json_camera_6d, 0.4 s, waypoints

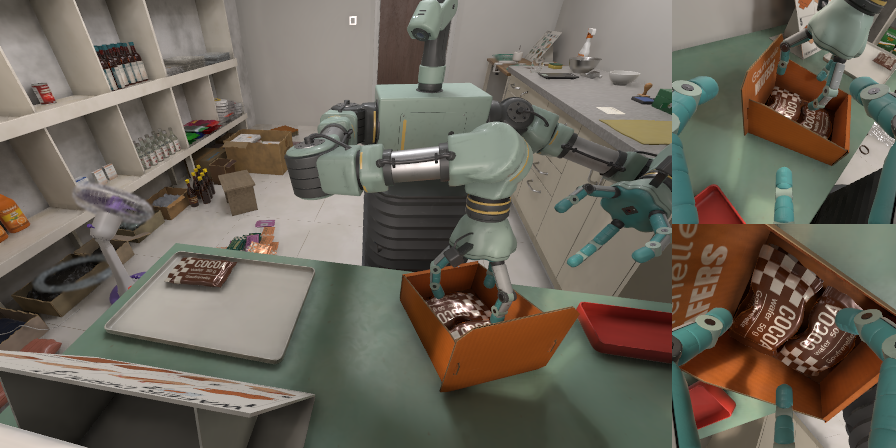R 236 122 532, 7 91 41, -21 -39 90, 96, tips 0 -56 147, 48 28 147, -48 28 147. L 417 26 512, -83 54 -15, -56 -82 13, 119, tips 0 68 147, 59 -34 147, -58 -34 147. Base. Camera 527, -3 -83 -56
{"right": {"position": [0.236, 0.122, 0.532], "rotation": [-0.976, 0.145, -0.164, -0.209, -0.391, 0.896], "gripper": 0.096, "thumb": [0.000, -0.056, 0.147], "index": [0.048, 0.028, 0.147], "middle": [-0.048, 0.028, 0.147]}, "left": {"position": [0.417, 0.026, 0.512], "rotation": [0.056, -0.189, -0.980, -0.559, -0.820, 0.126], "gripper": 0.119, "thumb": [0.000, 0.068, 0.147], "index": [0.059, -0.034, 0.147], "middle": [-0.058, -0.034, 0.147]}, "base": [0.000, 0.000, 0.000]}

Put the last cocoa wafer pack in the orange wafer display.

{"right": {"position": [0.128, 0.115, 0.512], "rotation": [-0.978, 0.142, -0.155, -0.200, -0.399, 0.895], "gripper": 0.102, "thumb": [0.000, -0.058, 0.147], "index": [0.052, 0.029, 0.147], "middle": [-0.051, 0.030, 0.147]}, "left": {"position": [0.417, 0.027, 0.512], "rotation": [0.055, -0.189, -0.980, -0.560, -0.819, 0.126], "gripper": 0.119, "thumb": [0.000, 0.068, 0.146], "index": [0.058, -0.034, 0.147], "middle": [-0.058, -0.034, 0.147]}, "base": [0.000, 0.000, 0.000]}
